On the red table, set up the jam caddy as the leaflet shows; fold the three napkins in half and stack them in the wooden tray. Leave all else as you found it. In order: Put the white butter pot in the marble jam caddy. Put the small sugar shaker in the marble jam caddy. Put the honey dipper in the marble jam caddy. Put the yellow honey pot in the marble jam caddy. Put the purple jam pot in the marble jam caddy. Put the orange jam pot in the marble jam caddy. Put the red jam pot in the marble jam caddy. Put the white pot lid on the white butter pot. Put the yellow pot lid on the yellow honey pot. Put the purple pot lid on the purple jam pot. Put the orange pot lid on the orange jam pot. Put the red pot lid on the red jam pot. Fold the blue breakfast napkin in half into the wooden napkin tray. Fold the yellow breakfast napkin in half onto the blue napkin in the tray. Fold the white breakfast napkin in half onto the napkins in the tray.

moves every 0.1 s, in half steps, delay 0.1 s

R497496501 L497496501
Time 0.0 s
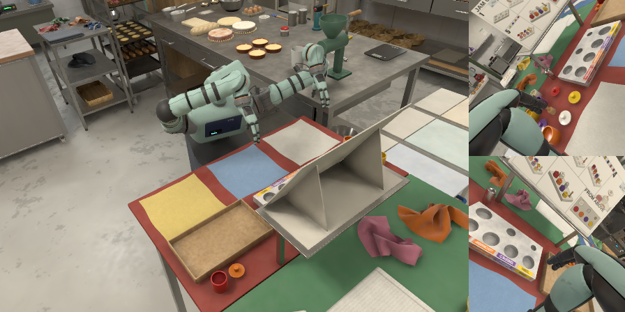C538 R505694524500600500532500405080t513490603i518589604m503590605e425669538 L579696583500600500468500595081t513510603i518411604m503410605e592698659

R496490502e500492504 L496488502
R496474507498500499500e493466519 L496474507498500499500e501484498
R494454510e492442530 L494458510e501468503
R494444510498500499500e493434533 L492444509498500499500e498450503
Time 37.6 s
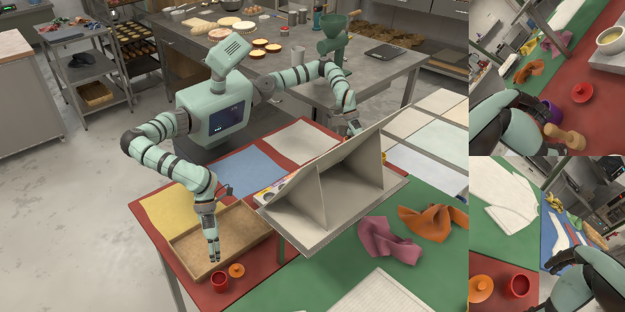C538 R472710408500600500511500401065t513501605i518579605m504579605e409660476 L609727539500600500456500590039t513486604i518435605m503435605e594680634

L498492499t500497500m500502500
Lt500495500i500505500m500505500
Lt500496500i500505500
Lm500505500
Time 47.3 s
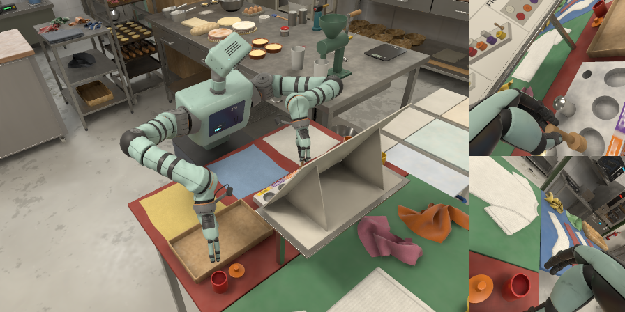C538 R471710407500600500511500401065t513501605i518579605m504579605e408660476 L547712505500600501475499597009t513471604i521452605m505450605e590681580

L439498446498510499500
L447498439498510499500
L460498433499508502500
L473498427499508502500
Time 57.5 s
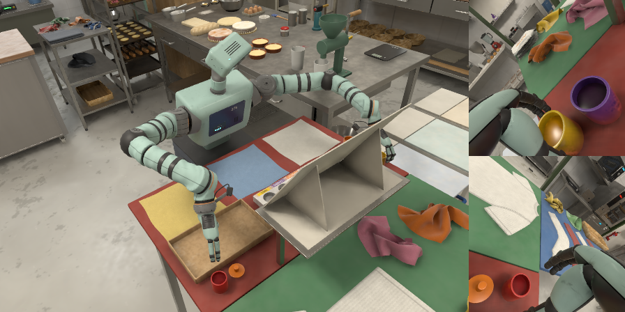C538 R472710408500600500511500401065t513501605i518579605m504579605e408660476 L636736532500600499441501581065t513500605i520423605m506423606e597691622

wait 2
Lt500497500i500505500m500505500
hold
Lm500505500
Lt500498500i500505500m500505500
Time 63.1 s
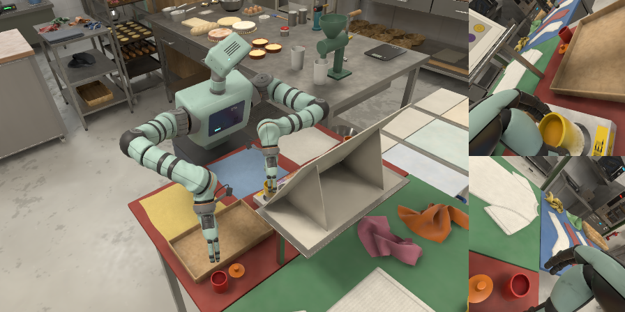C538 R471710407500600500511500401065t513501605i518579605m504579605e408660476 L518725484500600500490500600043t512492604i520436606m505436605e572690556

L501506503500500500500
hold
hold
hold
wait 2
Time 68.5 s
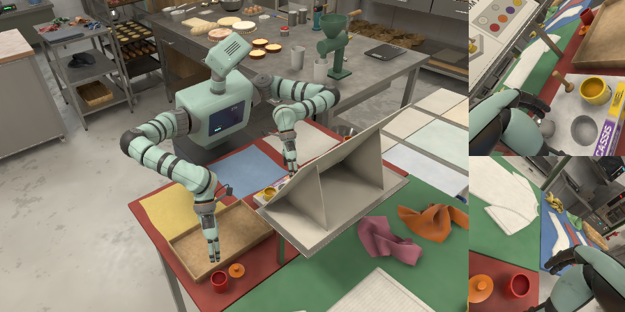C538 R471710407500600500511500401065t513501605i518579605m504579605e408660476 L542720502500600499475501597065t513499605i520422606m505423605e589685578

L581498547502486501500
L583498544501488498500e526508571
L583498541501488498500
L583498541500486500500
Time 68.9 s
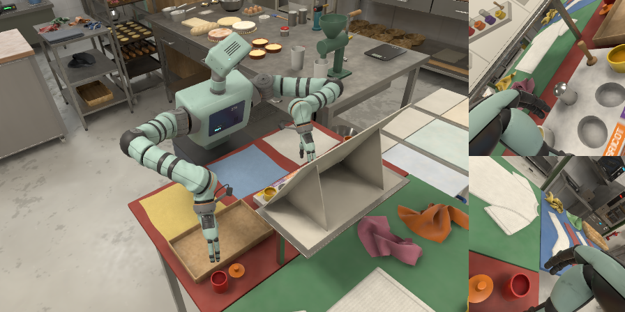C538 R471710408500600500511500401065t513501605i518579605m504579605e408660476 L560720512500600500465500594065t513499605i520422606m505423605e595685595

L583498541500486500500
L584498539501486498500
L583498537501486498500
L585500533500486500500
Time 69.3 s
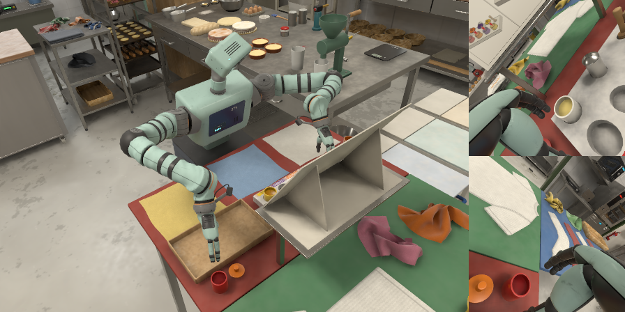C538 R471710408500600500511500401065t513501605i518579605m504579605e408660476 L579720520500600499456500590065t513499605i520422606m505423605e597684610

L585502529500486500500
L587502521501488498500
L589502514501490498500
L587504506500492500500
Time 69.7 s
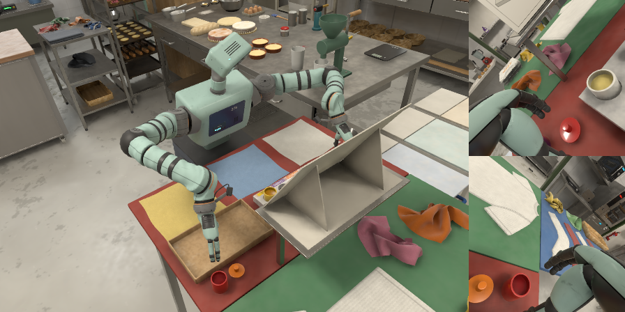C538 R471710408500600500511500401065t513501605i518579605m504579605e408660476 L599721524500600500448500585065t513499605i520422606m505423605e597684618

L588506500500492500500
L588510496499490497500
L581518496499490497500
L552534498
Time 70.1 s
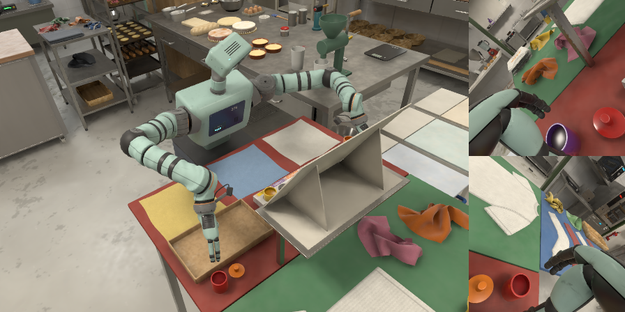C538 R472710408500600500511500401065t513501605i518579605m504579605e408660476 L618724524499600500442500581065t513499605i520422606m505423605e597687617

L524548498
L507546500
L500536500
L497526501
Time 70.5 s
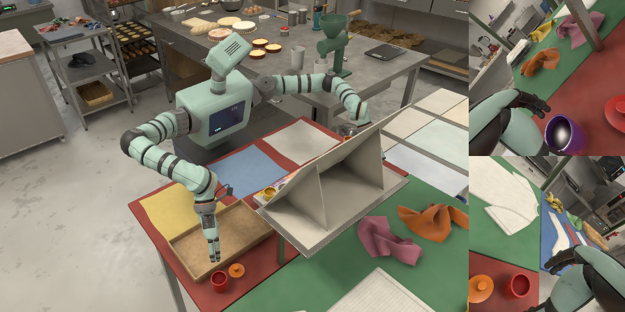C538 R472710408500600500511500401065t513501605i518579605m504579605e408660476 L622734523500600500442500581065t513499605i520422606m505423605e598692616

L497516501
L497508501
hold
hold
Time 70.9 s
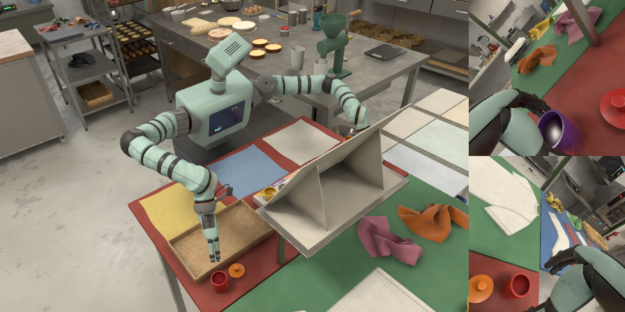C538 R472710408500600500511500401065t513501605i518579605m504579605e408660476 L622737523500600500442500581065t513499605i520422606m505423605e598693616

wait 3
L497496501
hold
L497496501
hold
hold
Lt500498500i500502500m500503500
Lt500495500i500504500m500505500
Lm500505500
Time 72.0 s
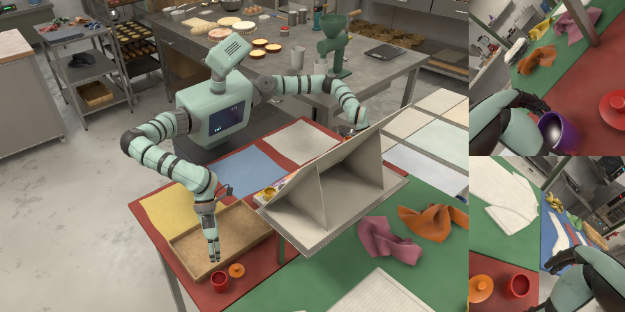C538 R472710408500600500511500401065t513501605i518579605m504579605e408660476 L622737523500600500442500581061t513497605i520424606m505425605e598693616

Lt500496500i500504500m500505500
Lt500496500i500504500m500505500
Lt500496500i500504500m500505500
Lt500496500i500504500m500505500
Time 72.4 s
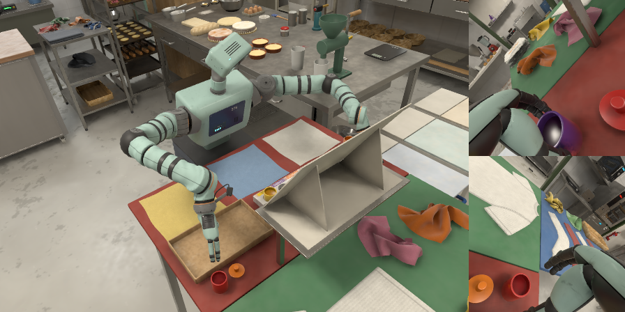C538 R472710408500600500511500401065t513501605i518579605m504579605e408660476 L622737523500600500442500581050t513492605i520429606m505431605e598693616

Lt500496500i500504500m500505500
Lt500501500i500504500m501500500
Li500505500m500499500
Li500505500
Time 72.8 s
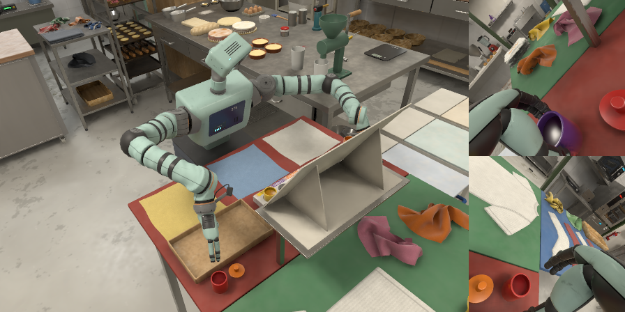C538 R472710408500600500511500401065t513501605i518579605m504579605e408660476 L622737523500600500442500581048t513493605i520433606m506432605e598693616

Lt500496500i500502500m500502500
Lt500489499i500504499m500506499
Lt501482498i499507499m500509498
Lt501481498i499509499
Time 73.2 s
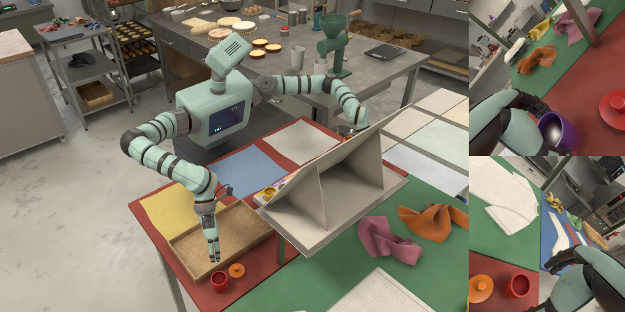C538 R472710408500600500511500401065t513501605i518579605m504579605e408660476 L622737523500600500442500581044t513491604i520434605m506434605e598693616

Lt501481497i499510498m500510497
Lm500510498
Lt501481497
hold
L498494503
L498480503
L497464501
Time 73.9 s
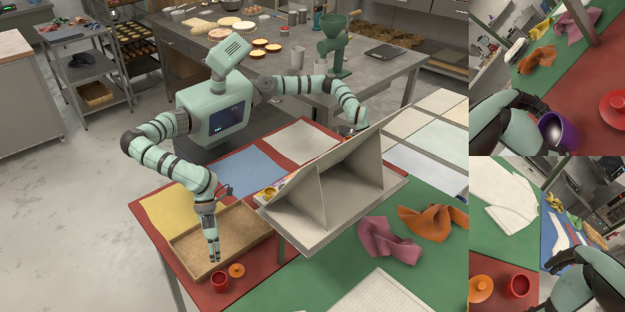C538 R472710408500600500511500401065t513501605i518579605m504579605e408660476 L622736523500600500441500581044t513490604i520435605m506434605e598692616

L495448501
L486440504
L460452509500504500500
L433470512500508500500
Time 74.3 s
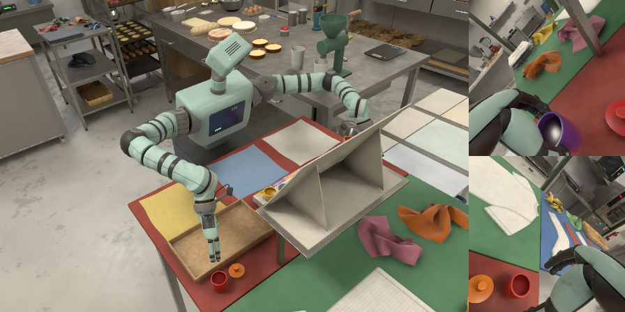C538 R472710408500600500511500401065t513501605i518579605m504579605e408660476 L619726523500600500442500581044t513490604i520435605m506434605e597688617

L418482515500510500500
L410490515501512503500
L411494513501512503500
L412496512500512500500
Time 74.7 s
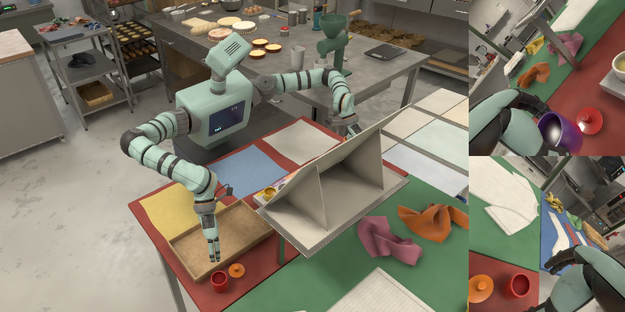C538 R471710408500600500511500401065t513501605i518579605m504579605e408660476 L601723526500600500449500586044t513490604i520435605m506435605e597685621

L412496504500512500500
L411494497501512503500
L413496487501510503500
L415498479502510501500
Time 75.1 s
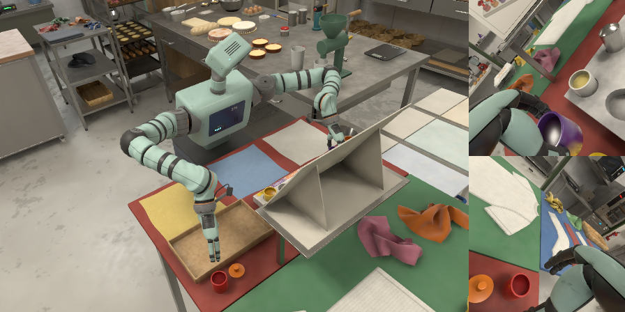C538 R472710408500600500511500401065t513501605i518579605m504579605e408660476 L582723526500600500456500590044t513490604i520435605m506435605e597685617

L418498471500510500500
L420496463499510502500
L419496460499510502500
L421498461500510500500
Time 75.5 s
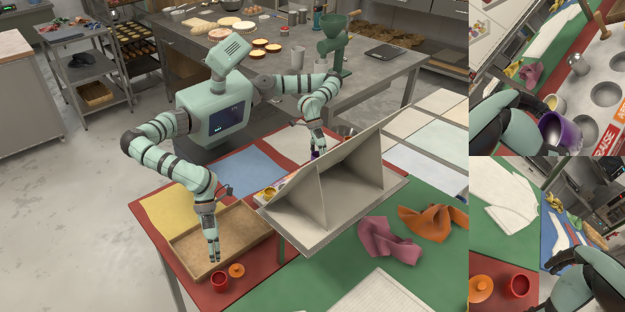C538 R472710408500600500511500401065t513501605i518579605m504579605e408660476 L564723519500600500463500593044t513490604i520435605m506435605e597687601

L425498459500510500500
L428496453499508502500
L432498449499508502500
L436498447500508500500
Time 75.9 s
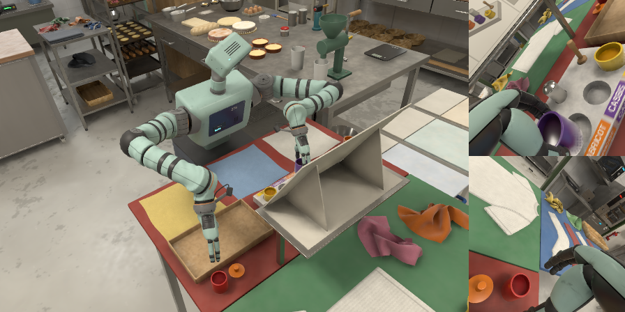C538 R471710407500600500511500401065t513501605i518579605m504579605e408660476 L547723508500600500469500595044t513490604i520435605m506435605e591688582

L445498452500508500500
L457498459497506501500
L468502468497504501500
L478506478497504501500
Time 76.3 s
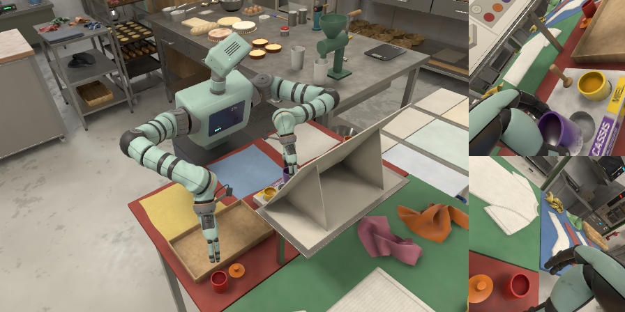C538 R471711407500600500511500401065t513501605i518579605m504579605e408660476 L536724498500600500474499597044t513490604i520435605m506435605e584689570

L489508491
L496510500
L499506502
L501500503500500500500
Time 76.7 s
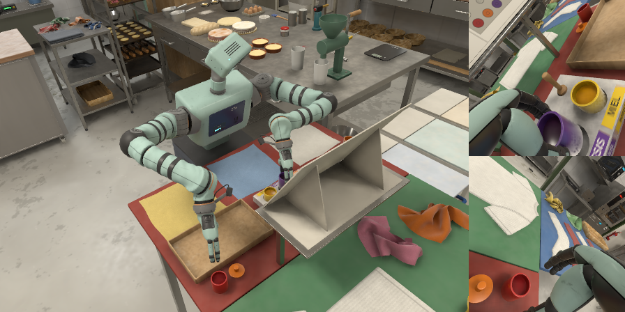C538 R471710407500600500511500401065t513501605i518579605m504579605e408660476 L533727495500600500475500597044t513490604i520435605m506435605e583691568

L501496503
hold
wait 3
L501496505
hold
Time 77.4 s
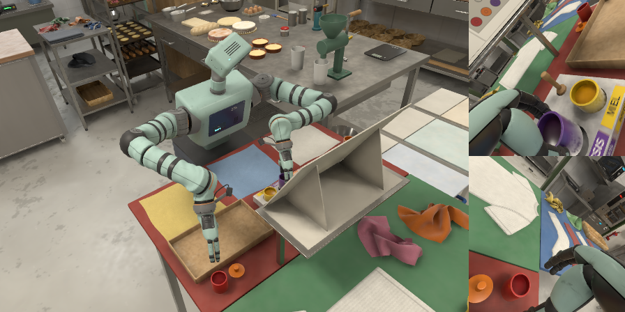C538 R471710407500600500511500401065t513501605i518579605m504579605e408660476 L533727495500600500475500597044t513490604i520435605m506435605e583691568

hold
hold
L501498503
L501504503
L500506504
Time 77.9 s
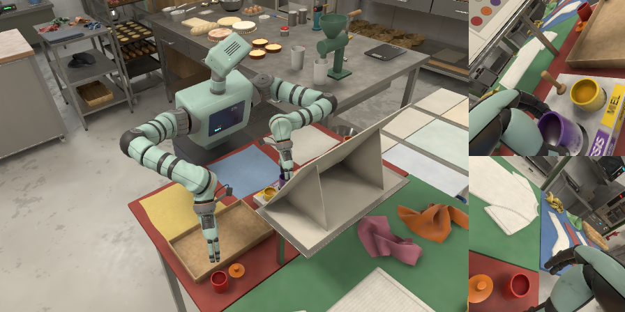C538 R471710407500600500511500401065t513501605i518579605m504579605e408660476 L534728495500600500475500597044t513490604i520435605m506435605e583691569

L498506503
L499506502
L501506503
L500506504
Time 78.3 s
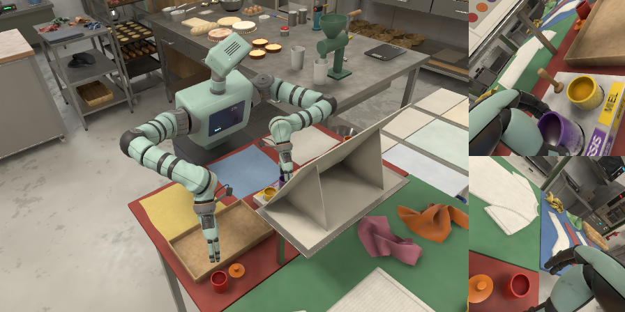C538 R471710407500600500511500401065t513501605i518579605m504579605e408660476 L533730495500600500475500597044t513490604i520435605m506435605e583693569

L500506504
L501506503
L501506503
L501506503
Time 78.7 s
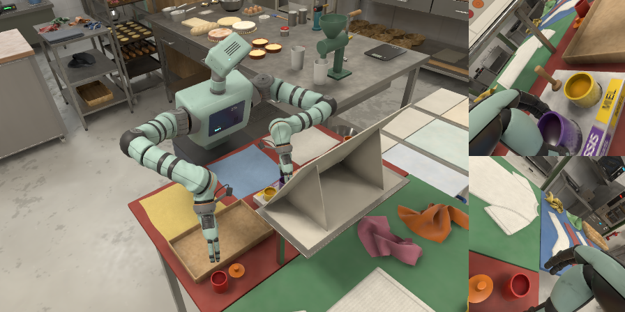C538 R471710407500600500511500401065t513501605i518579605m504579605e408660476 L534732495500600500475500597044t513490604i520435605m506435605e583694569

L501506503
L500506504
L500506504
L501504503
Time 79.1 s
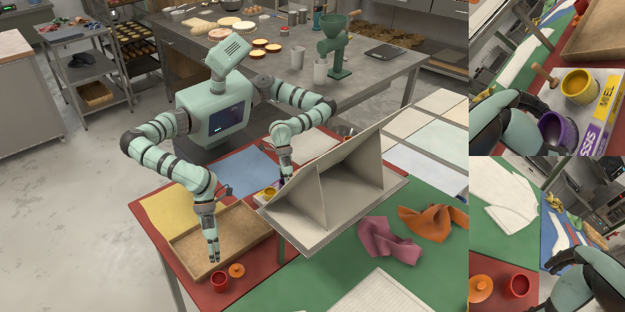C538 R471710407500600500511500401065t513501605i518579605m504579605e408660476 L534734495500600500475500597044t513490604i520435605m506435605e583696569

hold
L501496503
hold
hold
hold
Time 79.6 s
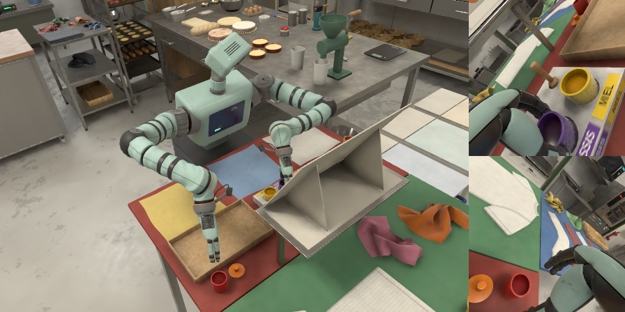C538 R471710407500600500511500401065t513501605i518579605m504579605e408660476 L534734495500600500475500597044t513491604i520435605m506435605e583696569

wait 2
Lt502485498i499507499m499507498
Lt500495500i500502500m500503500
Lt500501500i500499500m500499500
Lt500501500i500499500
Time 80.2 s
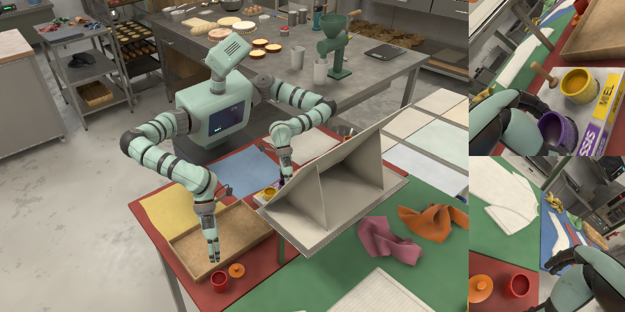C538 R471710407500600500511500401065t513501605i518579605m504579605e408660476 L534734495500600500475500597048t513493605i520433605m506433605e583696569

Lt500501500i500498500m500498500
Lt500502500i500498500m500498500
Lt500505500i500493500m500493500
Lt500508500i500490500m500490500
Lt500505500
hold
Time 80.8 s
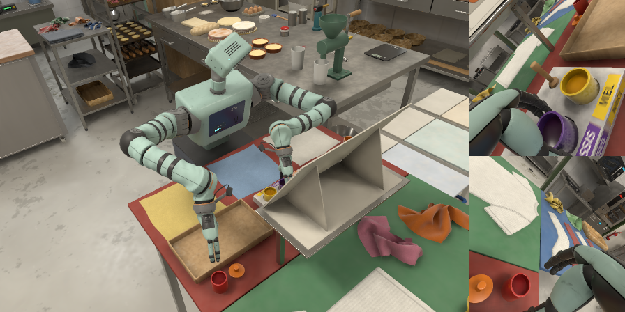C538 R471710407500600500511500401065t513501605i518579605m504579605e408660476 L534734495500600500475500597063t513499605i520424605m506424605e583696569

hold
hold
L499482502
L500464504
L504448509
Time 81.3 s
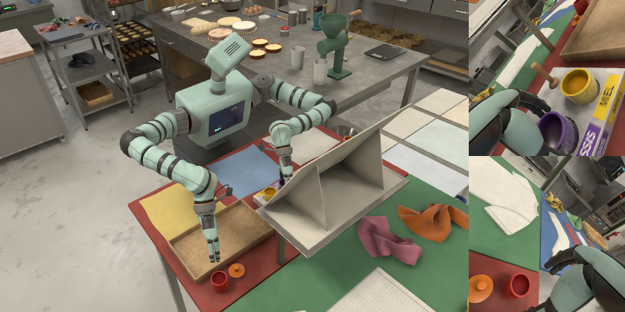C538 R471710407500600500511500401065t513501605i518579605m504579605e408660476 L534732495500600500475500597065t513499605i520423605m506422605e583693569

L512442516
L532456537500496500500
L552476558501490498500
L562488568501488498500
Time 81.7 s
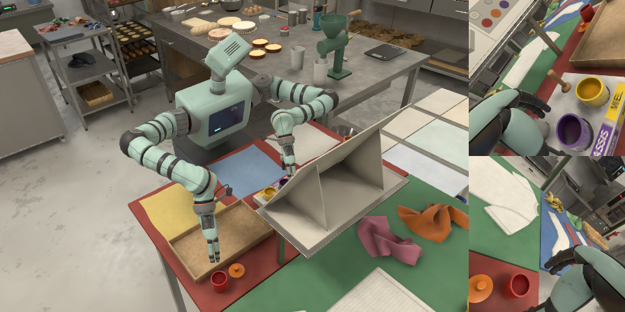C538 R471711407500600500511500401065t513501605i518579605m504579605e408660476 L539722501500600500473500596065t513499605i520423605m506422605e588686577

L565490568500488500500
L566492566502490501500
L567496564503490499500
L571498562501490498500
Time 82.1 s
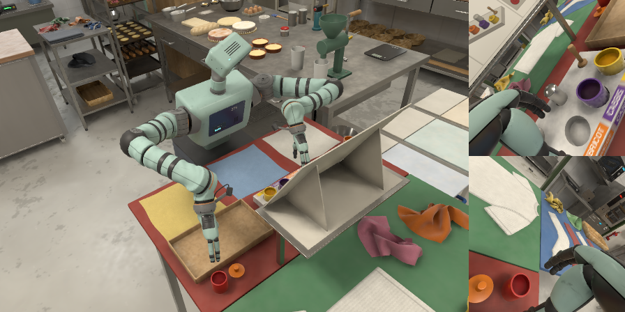C538 R471710408500600500511500401065t513501605i518579605m504579605e408660476 L553721515500600500465500594065t513499605i520423605m506422605e595684596

L572500560500490500500
L571500557502490501500
L571498557503492499500
L569498556501492498500
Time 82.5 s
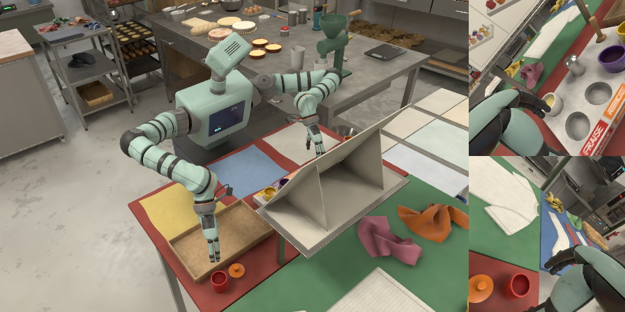C538 R471710408500600500511500401065t513501605i518579605m504579605e408660476 L569721528500600500458500591065t513499605i520423605m506422605e597681617

L569500556500490500500
L571498557500490500500
L570498559500490500500
L570500559501490498500
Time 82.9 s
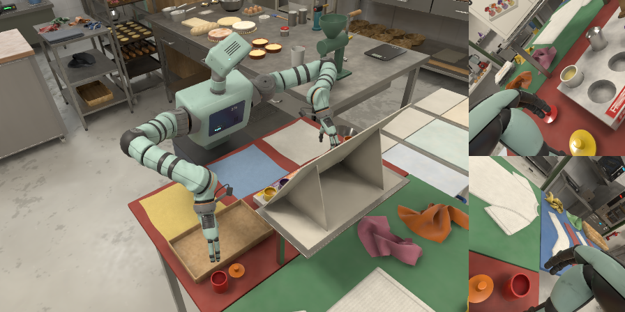C538 R472710408500600500511500401065t513501605i518579605m504579605e408660476 L585721540500600499452501588065t513499605i520423605m506422605e592675636

L569498556501490498500
L569498556500492500500
L571500557500492500500
L569504556500490500500
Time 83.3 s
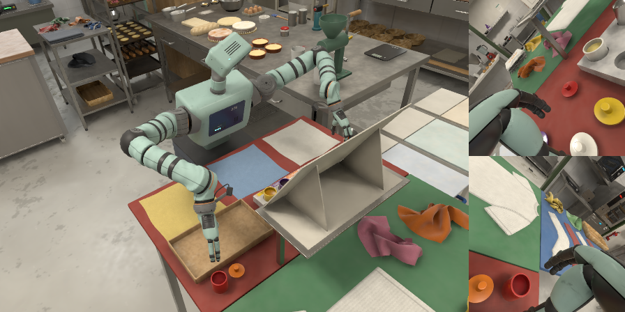C538 R472710408500600500511500401065t513501605i518579605m504579605e409660476 L601722553500600499446501584065t513499605i520423605m506422605e585667648

L560514551501490498500
L540532535501494498500
L519548516
L506546506
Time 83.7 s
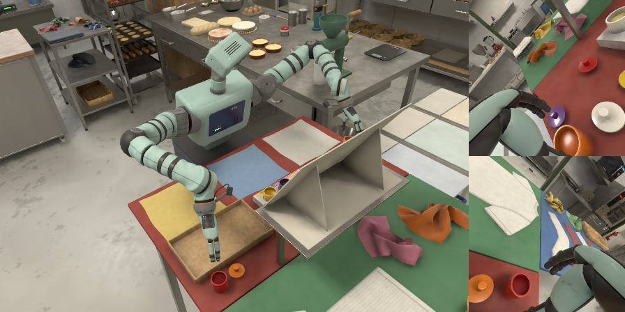C538 R471710408500600500511500401065t513501605i518579605m504579605e409660476 L613728562500600500442500581065t513499605i520423605m506422605e583665651

L499536502
L496526502
L496516502
L497506501
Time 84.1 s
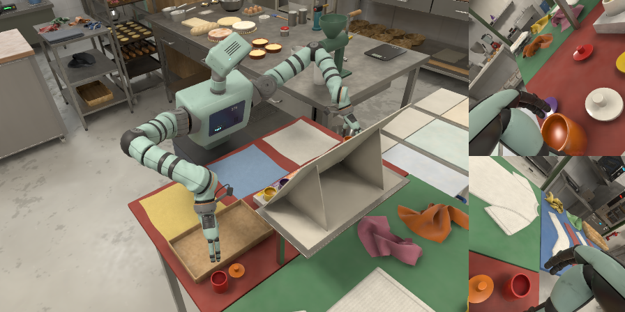C538 R472710408500600500511500401065t513501605i518579605m504579605e409660476 L613736562501600500442500581065t513499605i520423605m506422605e584667650

hold
hold
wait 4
L497498501
hold
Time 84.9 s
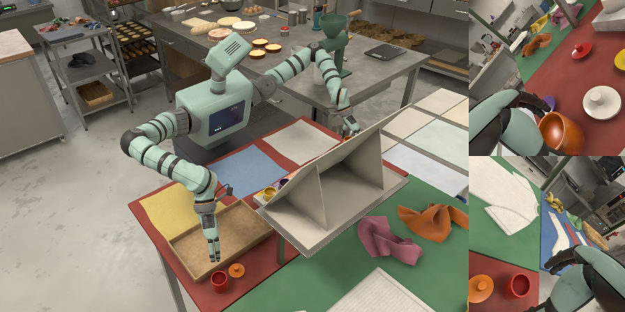C538 R472710408500600500511500401065t513501605i518579605m504579605e409660476 L613737562501600500442500581065t513499605i520423605m506422605e584668650

hold
hold
Lt500495500i500506500m500505500
hold
Lt500495500i500506500m500505500
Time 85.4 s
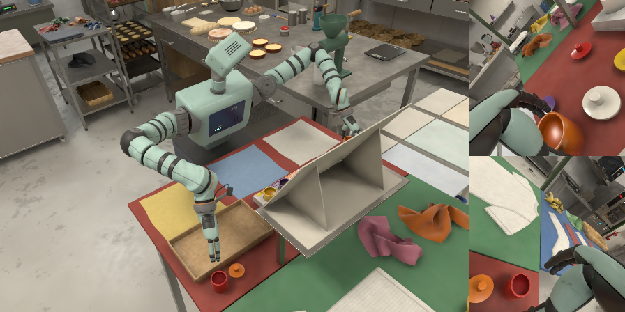C538 R472710408500600500511500401065t513501605i518579605m504579605e409660476 L613737562501600500442500581058t513496605i520427605m506426605e584668650

Lt499495500i500505500m500505500
Lt499495500i500505500m500505500
Lt499500500i500505500m500505500
Lt500501500i500505500m500505500
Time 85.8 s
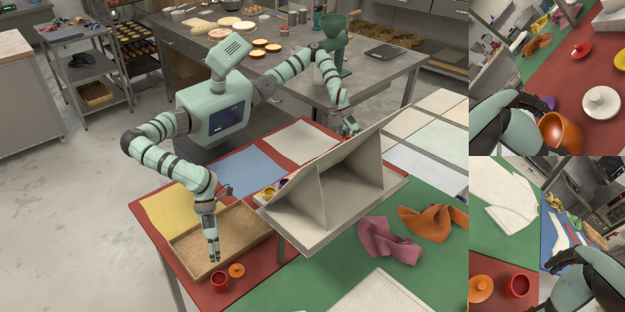C538 R472710408500600500511500401065t513501605i518579605m504579605e409660476 L613737562501600500442500581049t512493605i520433605m506431605e584668650

Li500505500m500505500
Li499500500m500505500
Lt500499500i499500500m500501500
Lt501491500i499503500m500503499
Lt501484499i500507499m500506498
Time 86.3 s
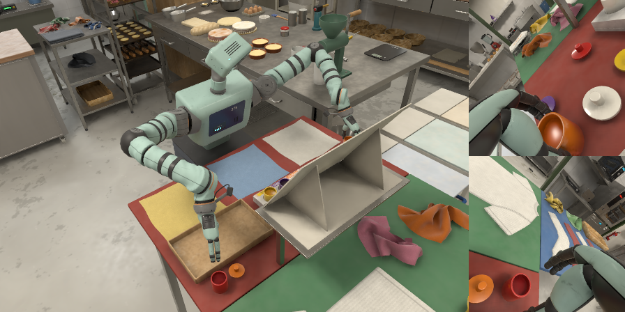C538 R472710408500600500511500401065t513501605i518579605m504579605e409660476 L613737562501600500442500581046t513493605i520435605m506435605e584668650

Lt501481498i500509499m500508498
hold
Lt501481497i499510498m499510497
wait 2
L497480501t501481498
L497464501
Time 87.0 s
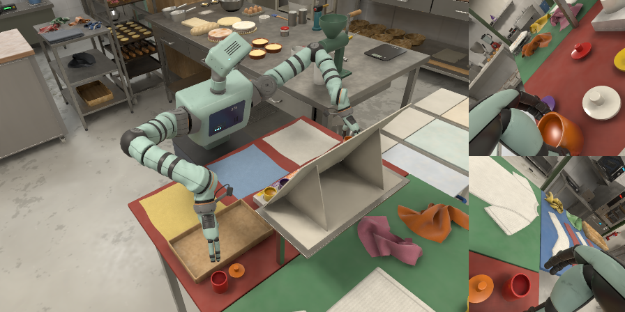C538 R472710408500600500511500401065t513501605i518579605m504579605e409660476 L613736562501600500442500581044t513492604i520437605m505436605e584667650

L497450501
L492440498
L473448479
L450466462500498500500
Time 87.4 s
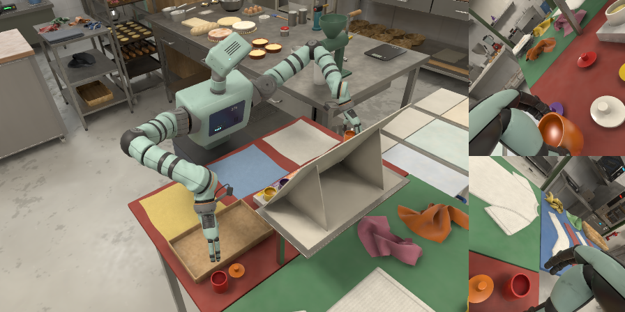C538 R472710408500600500511500401065t513501605i518579605m504579605e409660476 L611726561501600500442500581044t513492605i520437605m505436605e583665650

L439482450
L434492446500498500500
L433496447
L434496450499498502500
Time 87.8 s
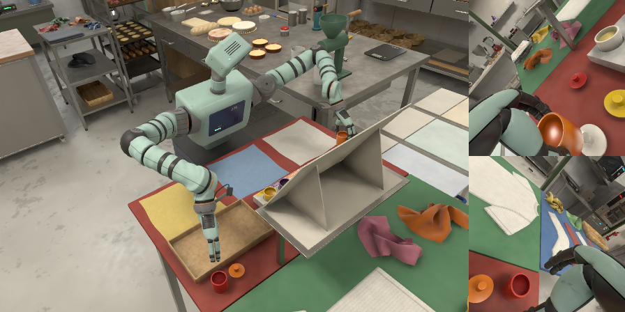C538 R472710408500600500511500401065t513501605i518579605m504579605e409660476 L598723549501600500440500580044t513492605i520437605m505436605e590673641

L432496449e532536429
L432496446
L433496447
L435496448500498500500
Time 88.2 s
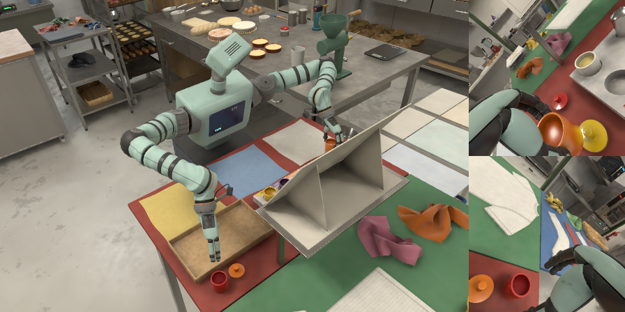C538 R472710408500600500511500401065t513501605i518579605m504579605e409660476 L583723538500600500440500580044t513492605i520437605m505436605e596681625

L433494447
L432496449
L435498448499500502500
L437498445499498502500
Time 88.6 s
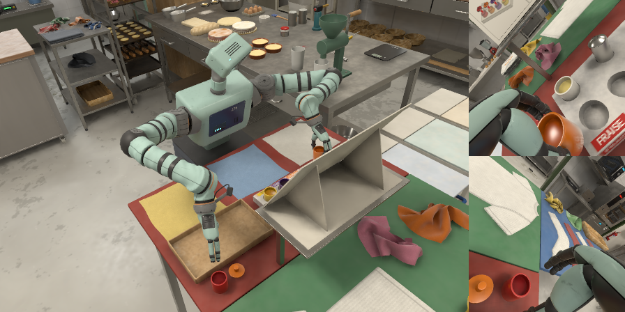C538 R472710408500600500511500401065t513501605i518579605m504579605e408660476 L569723526500600500439500579044t513492605i520437605m505436605e597684603

L440498444
L442498445498498499500
L447498451
L457498459t500481497m501509498
